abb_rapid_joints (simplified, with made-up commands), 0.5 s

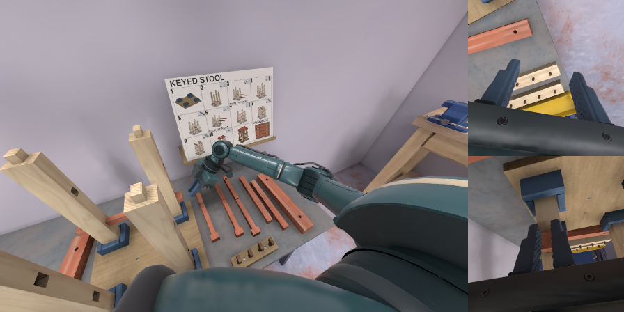R joints 47 28 -54 82 84 -69 125, 504 -45 142, 0 65 -76, -100 -1 -1, 14. L joints 85 118 -66 136 -73 102 -107, 202 430 349, 0 -1 -100, -81 59 -1, 61. Torso joints 394. Base. Head -25 41. Camera 106 -35 631, 69 -32 -65, -42 -91 0
T_ROB_R: MoveAbsJ [47.3,28.2,-54.3,82.0,83.7,-69.4,125.2], v10, fine, tool0;
T_ROB_R: g_MoveTo 13.5;
T_ROB_L: MoveAbsJ [84.7,118.4,-65.6,135.5,-73.3,101.7,-106.9], v10, fine, tool0;
T_ROB_L: g_MoveTo 61.3;
Set_torso [394.5];
Set_base [0.0,0.0,0.0];
Set_head [-25.0,40.6];

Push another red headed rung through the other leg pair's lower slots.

T_ROB_R: MoveAbsJ [51.7,29.8,-58.2,84.1,81.8,-78.5,109.1], v80, fine, tool0;
T_ROB_R: g_MoveTo 40.5;
Set_base [0.0,0.1,0.0];
Set_head [-24.9,40.6];
